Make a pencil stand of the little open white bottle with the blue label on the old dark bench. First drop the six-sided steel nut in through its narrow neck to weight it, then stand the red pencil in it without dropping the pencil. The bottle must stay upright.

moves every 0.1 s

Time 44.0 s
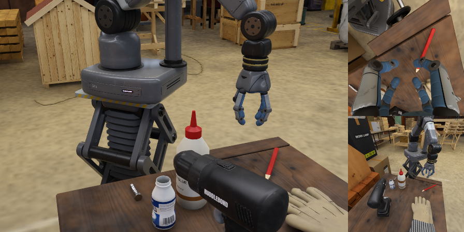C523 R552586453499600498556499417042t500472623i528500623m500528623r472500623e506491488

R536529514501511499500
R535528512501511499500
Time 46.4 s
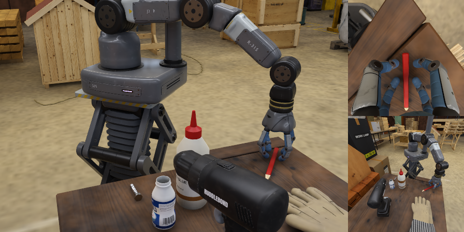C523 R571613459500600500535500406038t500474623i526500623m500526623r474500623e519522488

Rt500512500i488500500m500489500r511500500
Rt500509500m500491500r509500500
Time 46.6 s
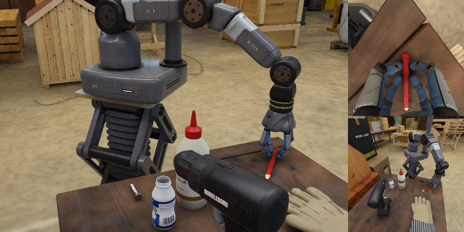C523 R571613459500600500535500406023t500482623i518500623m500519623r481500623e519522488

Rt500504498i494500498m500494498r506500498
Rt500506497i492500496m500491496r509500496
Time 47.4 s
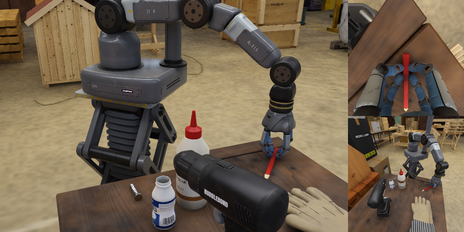C523 R571613459500600501535501406017t500485622i515500622m500515622r485500622e519522488

R499495500
R499491500i493500497
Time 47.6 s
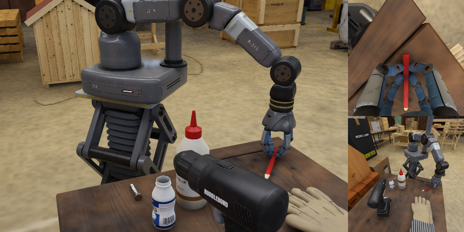C523 R571612459500600500535500406017t500485623i515500622m500515622r485500622e519521488

R498488500
R495489500501501499500
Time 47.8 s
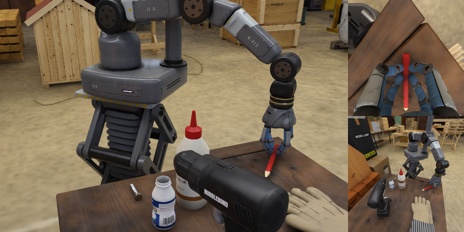C523 R571610459500600500535500406017t500485623i515500622m500515622r485500622e519519488

R492490499501503497500
R488487497501504496500
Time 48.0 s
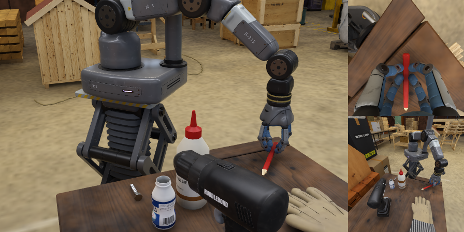C523 R569608459503600501532500405017t500485623i515500622m500515622r485500622e518515488

R484484496502505495500
R478479494504508492500
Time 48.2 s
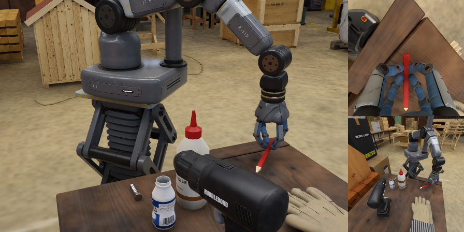C523 R565604458508600503528501404017t500485623i515500622m500515622r485500622e515509487

R473474493506510490500
R469470492507511489500
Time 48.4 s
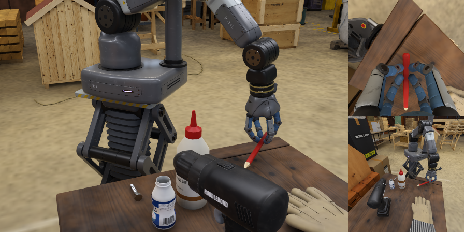C523 R559598456516598507520503402017t500485623i515500622m500515622r485500622e510500485

R467468491507512489500
R466467491507512488500
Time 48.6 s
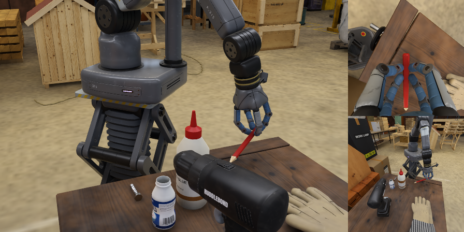C523 R552591454526596510512507401017t500485623i515500622m500515622r485500622e503492483

R466468491506511488500
R466469491506512488500
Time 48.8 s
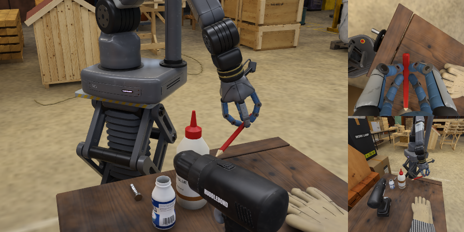C523 R545584452536593511504510401017t500485623i515500622m500515622r485500622e495485483

R467470490507512488500
R467471488507511488500
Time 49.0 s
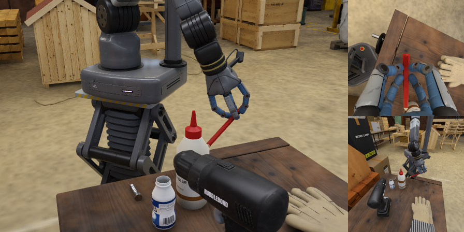C523 R538578449546588512496515401017t500485623i515500622m500515622r485500622e487480483

R468473486506511488500
R468474484506512487500
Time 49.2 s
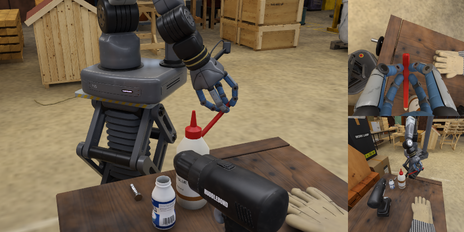C523 R531572446555583511489520403017t500485623i515500622m500515622r485500622e480476483

R468476483507511487500
R469478482507510487500
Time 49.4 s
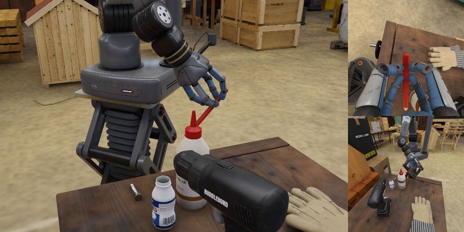C523 R524567442564576510483527405017t500485623i515500622m500515622r485500622e474475482

R470480480506511487500
R470481478506511487500
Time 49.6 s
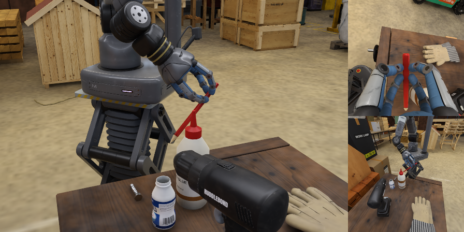C523 R518562437572569507478533408017t500485623i515500622m500515622r485500622e469475481

R472483477506510487500
R474485476506510486500
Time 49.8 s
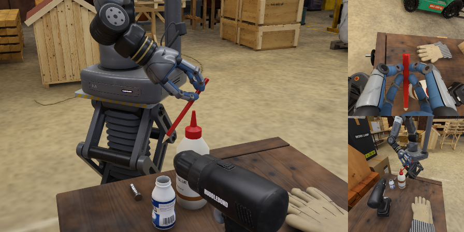C523 R512559431579561505475539412017t500485623i515500622m500515622r485500622e464476478

R477487476505510486500
R479489476505510486500
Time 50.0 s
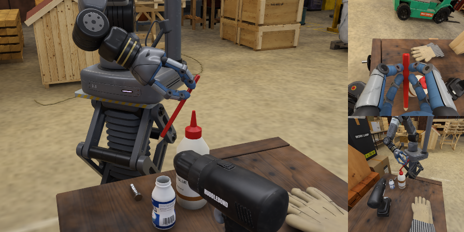C523 R507556426586552501473546415017t500485623i515500622m500515622r485500622e460478476

R481490475505510485500i494499497r506499497
R482491475505510485500
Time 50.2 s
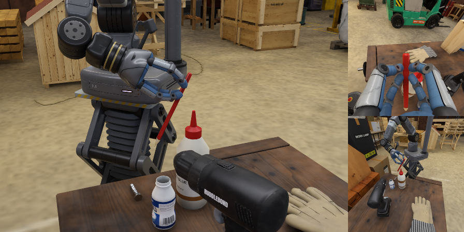C523 R503554420591541496472552419017t500485623i515500622m500515622r485500622e456482472

R484493475505510485500
R486495474504510485500
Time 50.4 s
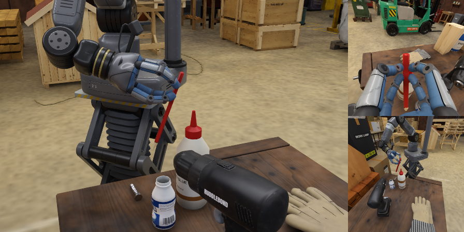C523 R500552414594531490473558423017t500485623i515500622m500515622r485500622e453486469

R487496473504510485500
R489497474504509486500
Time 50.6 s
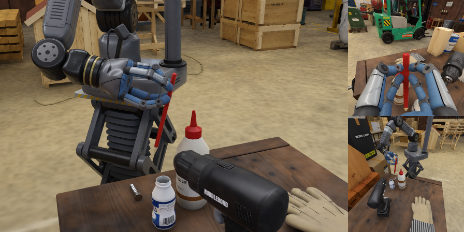C523 R497552407596521484474564427017t500485623i515500622m500515622r485500622e450491466

R491498477504508487500
R493498484503506490500
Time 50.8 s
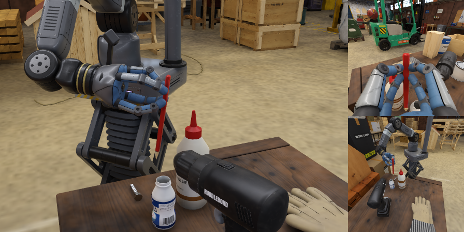C523 R495551402597513479476568430017t500485623i515500622m500515622r485500622e449495463

R495498490501504494500
R498499495500502497500
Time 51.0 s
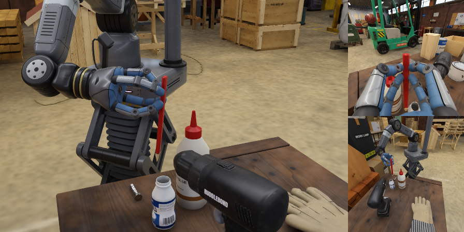C523 R495551400597509477477569431017t500485623i515500622m500515622r485500622e448498462

R499499498500501498500
R499499499501501498500
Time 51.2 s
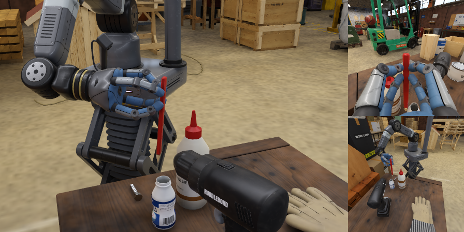C523 R495551399597508477478570432017t500485623i515500622m500515622r485500622e448499461

R499498499i494499497r506499497
R499498499500501499500i494499497r506499497
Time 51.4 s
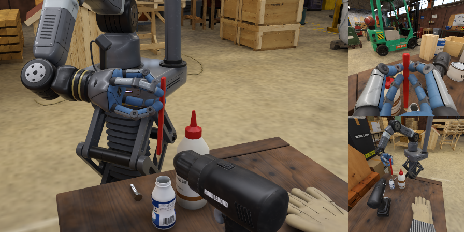C523 R494551399597507476478570432017t500485623i515500622m500515622r485500622e448499461

R498499499500501499500i494499498r506499498
R498499499500501499500i494499498r506499498
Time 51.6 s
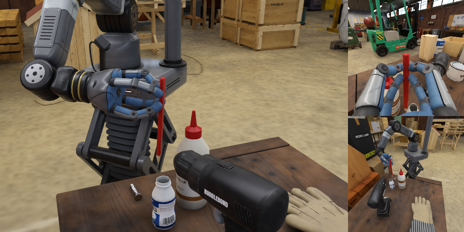C523 R494551398597506476478570432017t500485623i515500622m500515622r485500622e448500461

R499498499500501499500i494499498r506499498
Ri494499497r506499497
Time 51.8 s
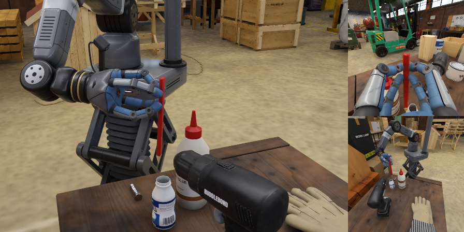C523 R494551398597506475478571433017t500485623i515500623m500515622r485500623e448500461

Ri494499497r506499497
Ri494499497r506499497
R499499501i494499497r506499497
Ri494499497r506499497
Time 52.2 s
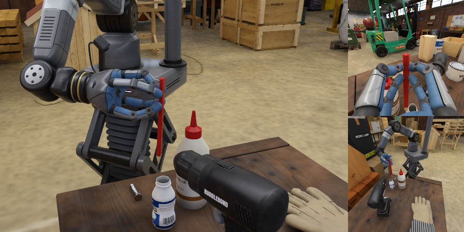C523 R494551398597506475478571433017t500485623i515500622m500515622r485500622e448500461

R500499500500500499500i494499497r506499497
R501501495i494499498r506499498
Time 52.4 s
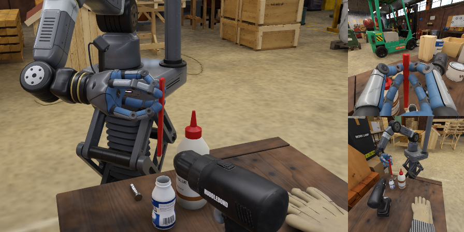C523 R494551397597505475479571433017t500485623i515500622m500515622r485500622e448501461

R503503489499500498500i494499498r506499498
R504506487499500498500i494499498m501494497r506499498
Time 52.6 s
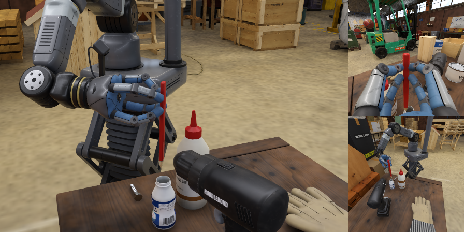C523 R495552394597504475480571432017t500485623i515500623m500515622r485500623e448504459

R503508490i494499497m501494497r506499497
R500511495i494499497m501494497r506499497
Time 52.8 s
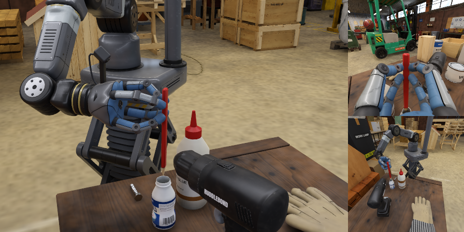C523 R496555392597503475480571432017t500485623i515500622m500515622r485500622e448508458

R499515500i494499497m501494497r506499497
R498521502i494499497m501494497r506499497
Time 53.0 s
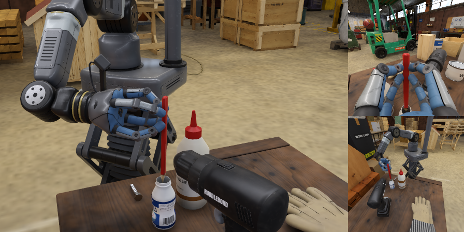C523 R495559392597503475480571432017t500485623i515500622m500515622r485500622e448511457

R499526502i494498497m501494497r506498497
R499529502i494498497m501494497r506498497
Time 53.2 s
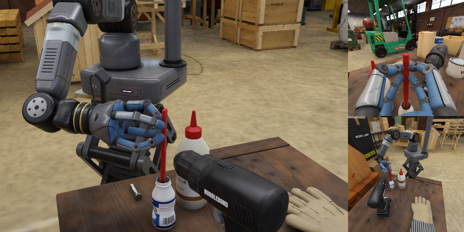C523 R495565392597503475480571432017t500485623i515500622m500515622r485500622e448515456

R499530502i494498497m501494497r506498497
R498526502i494498498m501494498r506498498
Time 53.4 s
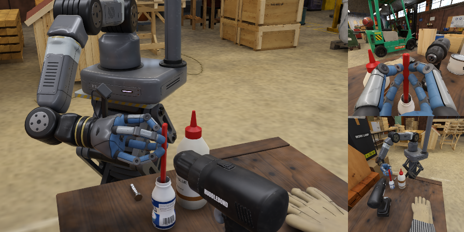C523 R495572392597503475480571432017t500485623i515500622m500515622r485500622e448521455

R498520502i494498498m501494498r506498498
R499514502i494498498m501494498r506498498
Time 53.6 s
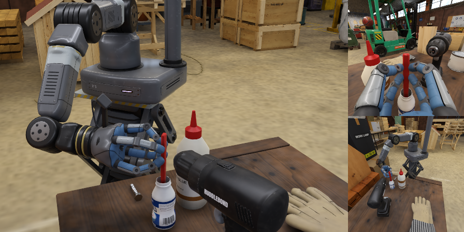C523 R495576392597503475480571432017t500485623i515500623m500515622r485500623e447526455

R500510501i493498497m501494497r506498497
R500507501i493498497m501494497r506498497
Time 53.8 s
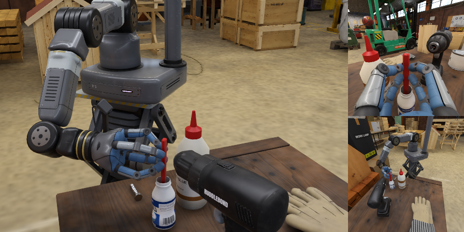C523 R495578392597503475480571432017t500485623i515500623m500515622r485500622e448528454

R499506502i493498497m501494497r506498497
R499503501i493498497m501494497r506498497
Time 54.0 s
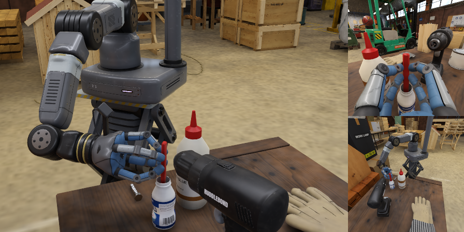C523 R495580392597503475480571432017t500485623i515500623m500515622r485500622e447530454

Ri493498497m501494497r506498497
Ri493498497m501494497r506498497
Ri493498497m501494498r506498498
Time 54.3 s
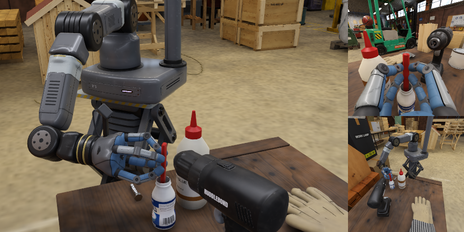C523 R495580392597503475480571432017t500485623i515500623m500515622r485500622e447530454

R499498502500500499500t500504498i495499498m501496498r504499498
Rt500501499i498500499m500498499r502500499
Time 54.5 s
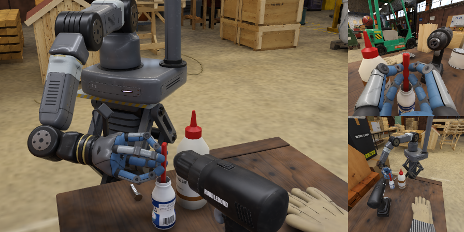C523 R495580392597503475480571432017t500485623i515500623m500516622r485500622e447530454

Rt500499500i501500500m500501500r499500500
Rt500497500i503500500m500503500r497500500
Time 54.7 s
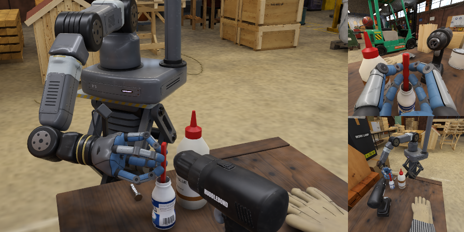C523 R495580392597502475481571432019t500484623i516500623m500517622r484500623e447530454

Rt500495500i505500500m500505500r495500500
Rt500490500i510500500m500510500r490500500
